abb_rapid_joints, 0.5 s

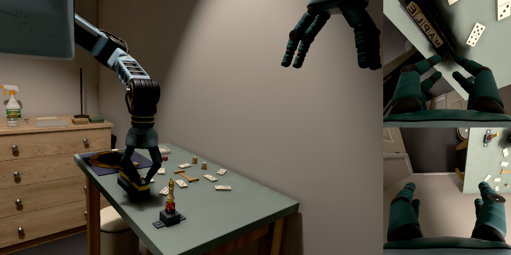R joints 102 70 -89 99 -84 102 120, 462 -359 381, 0 0 -100, 0 100 0, 112, tips 19 -66 131, 19 66 131, -19 66 131, -19 -66 131. L joints 68 18 -110 108 -120 73 64, 300 6 73, 0 0 -100, 83 -56 0, 22, tips 19 20 131, 19 -19 131, -19 -19 131, -19 19 131. Torso joints 822. Base. Camera 7 -599 343, 58 79 -20, 81 -58 6
T_ROB_R: MoveAbsJ [102.3,69.7,-88.6,99.2,-83.6,102.1,120.3], vmax, fine, tool0;
T_ROB_R: g_MoveTo 111.7;
T_ROB_R: Set_thumb [18.6,-65.9,131.1];
T_ROB_R: Set_index [18.6,65.7,131.2];
T_ROB_R: Set_middle [-18.6,65.7,131.2];
T_ROB_R: Set_ring [-18.6,-65.7,131.2];
T_ROB_L: MoveAbsJ [67.8,17.6,-110.3,107.5,-119.7,72.6,64.4], vmax, fine, tool0;
T_ROB_L: g_MoveTo 22.2;
T_ROB_L: Set_thumb [19.1,19.6,131.1];
T_ROB_L: Set_index [18.6,-18.9,130.6];
T_ROB_L: Set_middle [-18.6,-18.6,130.7];
T_ROB_L: Set_ring [-18.6,18.7,130.6];
Set_torso [821.5];
Set_base [0.0,0.0,0.0];

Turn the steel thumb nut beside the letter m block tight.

T_ROB_L: MoveAbsJ [55.3,20.3,-97.1,102.7,-126.6,80.1,133.6], vmax, fine, tool0;
T_ROB_L: g_MoveTo 22.4;
T_ROB_L: Set_thumb [19.2,20.1,130.4];
T_ROB_L: Set_index [18.6,-18.9,129.9];
T_ROB_L: Set_middle [-18.6,-19.5,130.9];
T_ROB_L: Set_ring [-18.6,19.6,130.9];
